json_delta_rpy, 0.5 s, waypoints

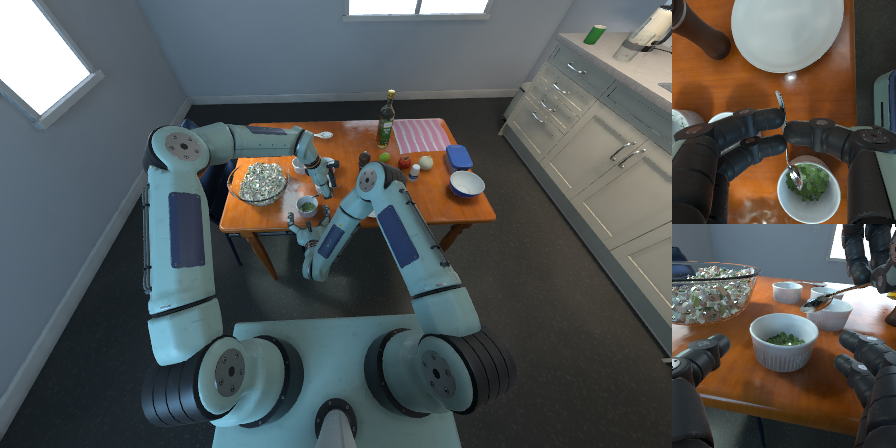R 633 84 795, 97 14 -21, 14 -99 0, 121, tips 0 -72 177, 15 71 178, -15 71 178. L 708 -15 861, 15 -34 -93, -99 -3 -15, 0, tips 0 11 157, 15 -9 160, -15 -8 161. Camera 42 -3 1575, 56 -3 -82, -5 -100 0

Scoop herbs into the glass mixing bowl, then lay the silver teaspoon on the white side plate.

{"right": {"position": {"x": -0.2, "y": -0.1, "z": 0.0}, "rotation": {"roll": 0.0, "pitch": 0.2, "yaw": 0.0}, "grip": 0.80, "thumb": {"thumb_x": 0.0, "thumb_y": -0.3, "thumb_z": 0.0}, "index": {"index_x": 0.0, "index_y": 0.3, "index_z": 0.0}, "middle": {"middle_x": 0.0, "middle_y": 0.3, "middle_z": 0.0}}, "left": {"position": {"x": -7.8, "y": -32.6, "z": -34.9}, "rotation": {"roll": 26.9, "pitch": 1.5, "yaw": -10.3}, "thumb": {"thumb_x": 0.0, "thumb_y": -5.1, "thumb_z": -1.9}, "index": {"index_x": 0.0, "index_y": 8.9, "index_z": -6.0}, "middle": {"middle_x": 0.0, "middle_y": 8.9, "middle_z": -6.0}}}
